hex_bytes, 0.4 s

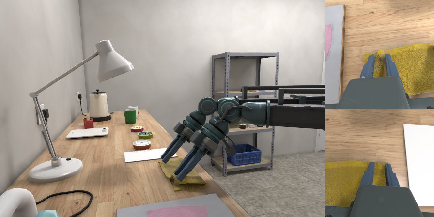R 1 286 702, -65 75 -11, -17 -1 99, 20. L 44 285 572, -65 75 -13, -19 0 98, 20. Camera 1228, 0 15 99, 100 2 0

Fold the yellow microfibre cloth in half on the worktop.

83B8547A98008B8801A018347B379D80589F804A04
